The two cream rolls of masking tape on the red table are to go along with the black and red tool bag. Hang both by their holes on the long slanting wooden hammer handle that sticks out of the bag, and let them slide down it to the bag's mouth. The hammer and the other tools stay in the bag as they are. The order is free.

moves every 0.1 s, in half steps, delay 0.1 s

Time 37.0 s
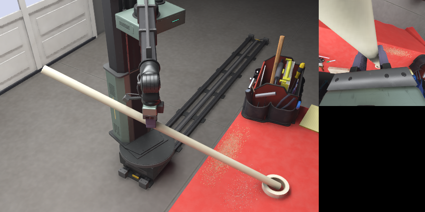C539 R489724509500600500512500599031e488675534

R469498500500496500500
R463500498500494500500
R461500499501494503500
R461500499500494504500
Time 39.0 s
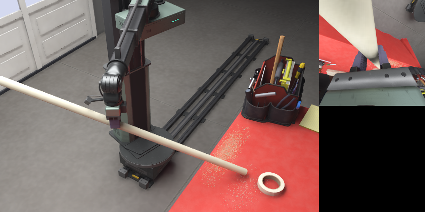C539 R454724509499600500498500600031e457675534

hold
hold
hold
R502498501500498496500
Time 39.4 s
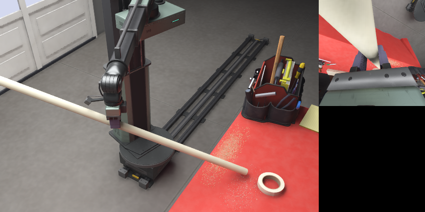C539 R454724509499600500498500600031e457675534

hold
hold
R500500500500502500500
hold
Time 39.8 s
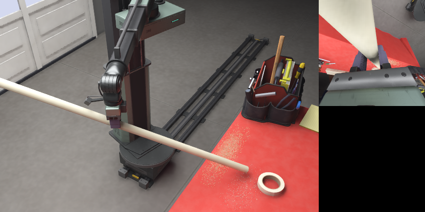C539 R454724509500600500497500600031e457675534

hold
R499500502498498496500
R498500499496498495500
R497500498493496496500
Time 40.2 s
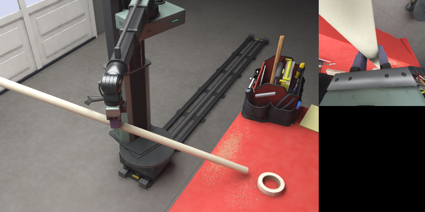C539 R454724509500600499497501600031e456675534

R496500495490494496500
R496498495488494497500
R497496493484492495500
R500494488480490495500
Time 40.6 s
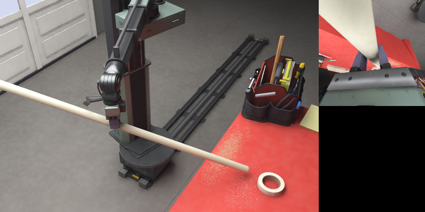C539 R453724508502600491492509599031e455675537

R502494485478488493500
R505492484477488495500
R509490485477486495500
R515488483476486497500
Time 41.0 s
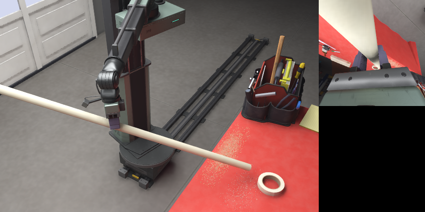C539 R453723505506597478484523596031e454675540

R519486481476488497500
R523484479476488497500
R525484478477486495500
R529482476476488497500
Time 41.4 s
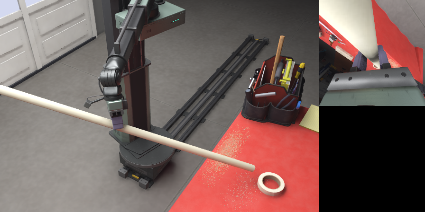C539 R458719500511591460473542587031e456675544

R532480475475488499500
R539480475476486497500
R542478474478486498500
R546476472477488500500
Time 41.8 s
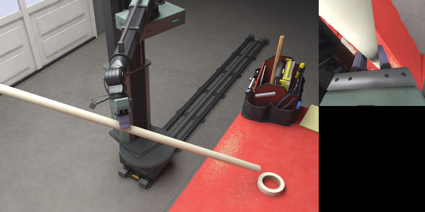C539 R464716495515584447466554577031e460675545

R550476472477486500500
R553476472477486500500
R554474470477486500500
R552476473479488499500
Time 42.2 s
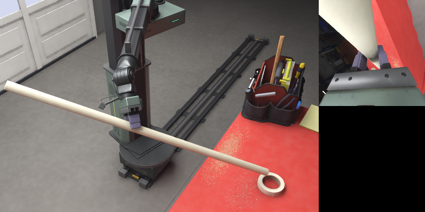C539 R475711488518574435458565563031e468675544

R550480477482488498500
R540482480485490498500
R533486485489492498500
R522488490494496499500
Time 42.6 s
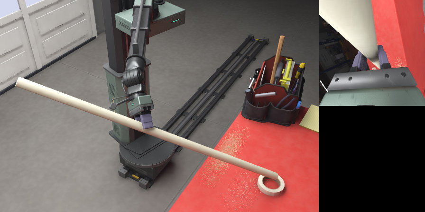C539 R486707482524564427451573548031e476675542

R514492497496498500500
R506496499498498496500
R500498500
hold
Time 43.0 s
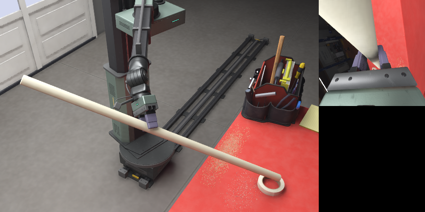C539 R489706480525562426450574545031e477675542

hold
hold
hold
hold
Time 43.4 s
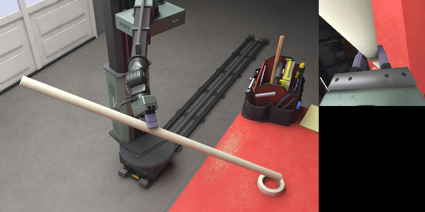C539 R489706480525562426450574545031e477675542

hold
hold
R500498504
R502498508500500500500
R509498512499500502500
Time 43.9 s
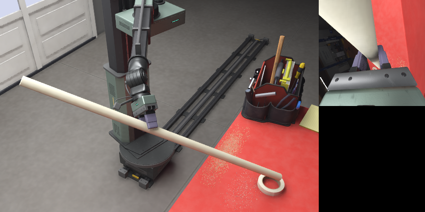C539 R489706481524562426450574545031e477675542

R515500514500498504500
R520500513500498504500
R523500512500500504500
R527500510500500504500
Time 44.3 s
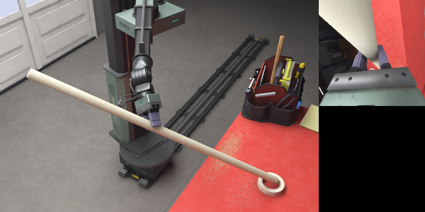C539 R493706484520563425446571545031e483675545

R526500507500498504500
R518500504
R510498504501498498500
R502498501
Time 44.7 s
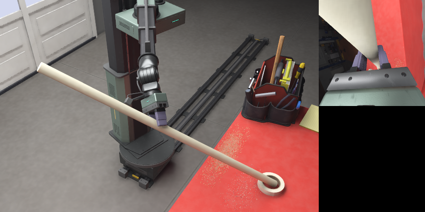C539 R497706485519564425442569544031e487675546

R492498497498498499500
R483498494498498499500
R475498491498494499500
R469496490498494499500
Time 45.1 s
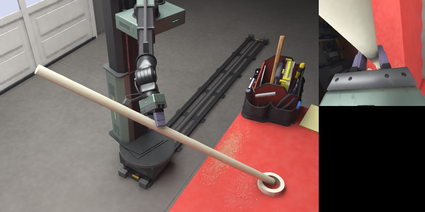C539 R494706483522564426441569542031e483675544

R465498488497494501500
R467498489499494502500
R466500491500492504500
R466500491500492504500
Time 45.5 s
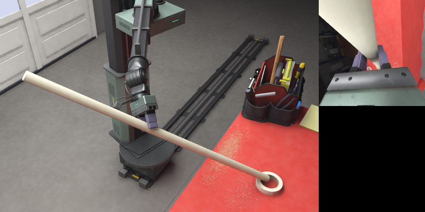C539 R487706480526563427441570539031e475675541

R464502489500490504500
R464502489500490504500
R464504489500490507500
R466504491500492507500
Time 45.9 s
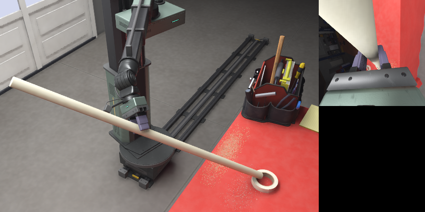C539 R479706478531562428439571535031e466675538

R464504489500492507500
R467504489499492509500
R470504491497492508500
R478504493498494511500
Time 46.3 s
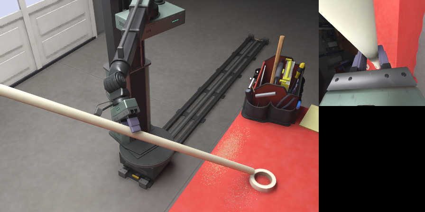C539 R472706475533563430435569532031e459675534

R489498495
R494498499
hold
R499500502499500502500
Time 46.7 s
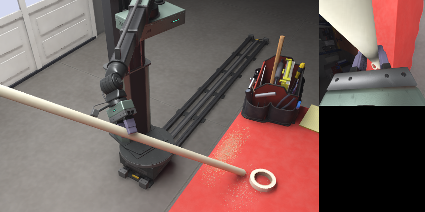C539 R470706475533564430434569531031e457675533

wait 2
R494498501500500500500
R490498501501500498500
R485498502501502494500
R481496505502504489500
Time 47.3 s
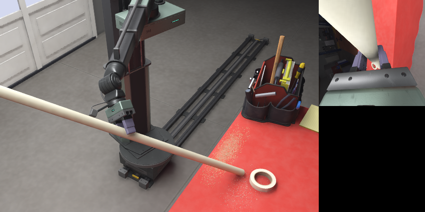C539 R468706475534564431435569532031e455675533

R486494503503506488500
R497494501503506488500
R517496499503506492500
R536498499501504494500
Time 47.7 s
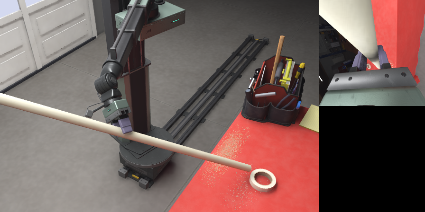C539 R467706475535562430442573536031e453675534

R550498498501502498500
R560500498502502501500
R567500499501500503500
R566500501501500506500
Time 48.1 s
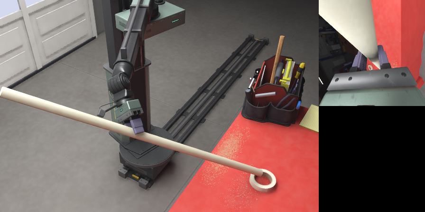C539 R481706474532562428442572537031e467675534

R556502504500498507500
R548502506499498506500
R531500507
R517498506500500500500
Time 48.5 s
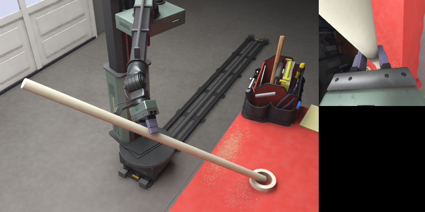C539 R491706475528564428437569537031e477675535

R505500503
R500500504
R497500505499498502500
R493500507500498504500
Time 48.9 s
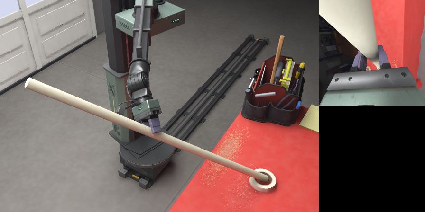C539 R492706475527564428437569537031e478675535

R490500508500498504500
R489500507
R487500506500496504500
R487502506500496507500
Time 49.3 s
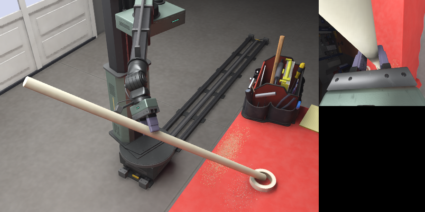C539 R489706477528563428437569536031e476675537

R487502506499498509500
R487502506498496511500
R484502507
R484504507
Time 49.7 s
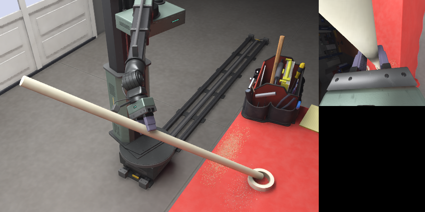C539 R487706478529563428436569535031e474675538

R487504506501496510500
R490504505
R493504503
hold
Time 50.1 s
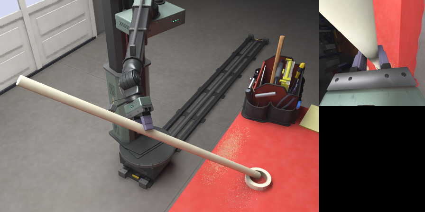C539 R484706479529563428436568534031e472675539

hold
R496502502
R493502503
R486504503499496509500
R483504504499494509500
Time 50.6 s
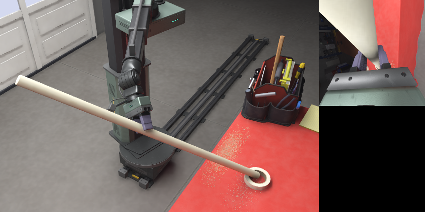C539 R483706479529563428436568534031e470675539

R481504505
R479504503501494510500
R478504505
R476504504501494510500
